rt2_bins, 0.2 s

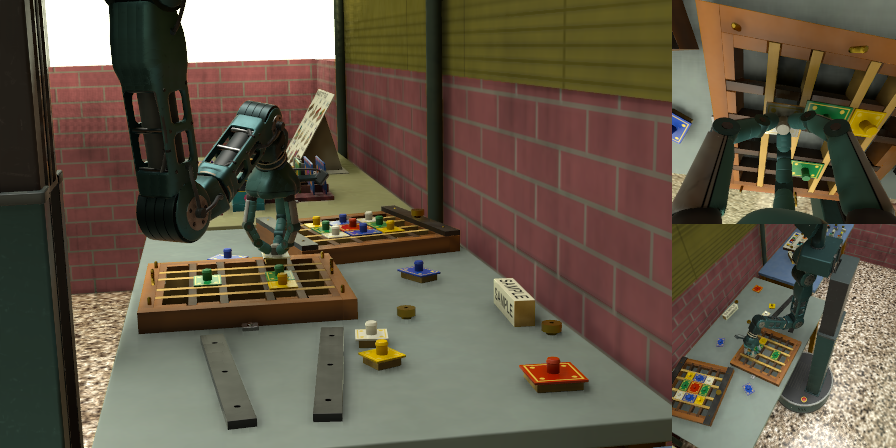R 277 283 77, 0 3 -100, -38 -92 -2, 13, tips 0 -16 151, 12 7 151, -13 7 151. Base. Camera 104 -1409 438, 16 97 -19, 98 -17 -3

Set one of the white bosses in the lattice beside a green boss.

0 129 128 126 127 128 128 255 128 128 128 128 128 128 128 128 128 128 128 128
